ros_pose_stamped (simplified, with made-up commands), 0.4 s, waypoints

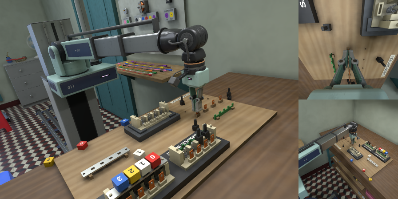R 799 152 50, 0 0 -100, -100 0 0, 1. Base. Camera 1196 -319 352, -76 53 -38, 62 77 -15
pose: {position: {x: 0.7992, y: 0.1521, z: 0.0496}, orientation: {x: -0.706, y: 0.708, z: 0.000, w: 0.000}}
gripper: {position: 0.0015}
base: {forward: 0.0000, left: 0.0000, turn_left: 0.000}

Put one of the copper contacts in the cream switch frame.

pose: {position: {x: 0.7984, y: 0.1509, z: 0.0633}, orientation: {x: -0.706, y: 0.708, z: 0.000, w: 0.000}}
gripper: {position: 0.0000}
base: {forward: -0.0001, left: 0.0000, turn_left: 0.000}
